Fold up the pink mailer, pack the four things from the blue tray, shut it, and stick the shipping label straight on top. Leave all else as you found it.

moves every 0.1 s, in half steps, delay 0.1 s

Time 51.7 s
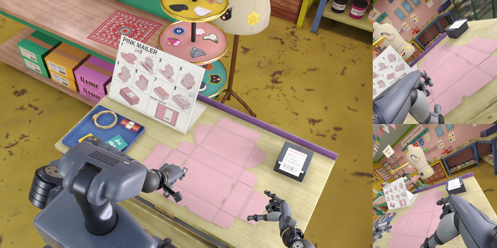C550 R563794411424545547552499585072t515488623i516606624m506544575r490540566l479539560e566775291 L495809437506599509442510419030t516484607i516422608m506456574r490459566l479461559e418788463

R470538536508466467500
R465534543510464467500
R462530546510462467500e509538572
R459524550509462465500e512526575
R457520549509460465500e514520578
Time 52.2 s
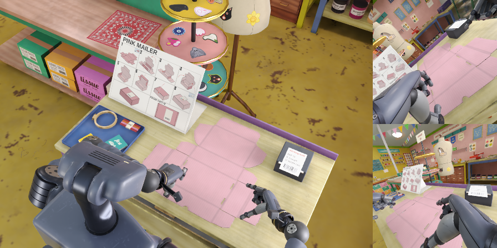C550 R555804421427563527520482596072t515488623i516605624m506544575r490540566l479539560e567786306 L495809437506599509442510419030t516484607i516422608m506456574r490459566l479461559e418788463

R455516549511460466500e513514581
R457510549511458466500e511506581
R460506546511458464500e510498583
R463504542511460464500e509492579
R468500539509462465500e508486576
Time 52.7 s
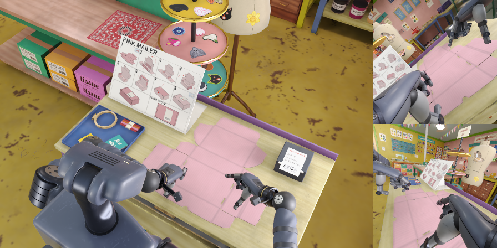C550 R543808435448585508470473591072t515488623i516606624m506544575r490540566l479539560e571788332 L495809437506599509442510419030t516484607i516422608m506456574r490459566l479461559e418788463

R470496538508462467500e506480574
R475496535508464469500e505476569
R480496530506468468500e505476563
R483492527505470470500e504474557
R486490523505472472500e502472552
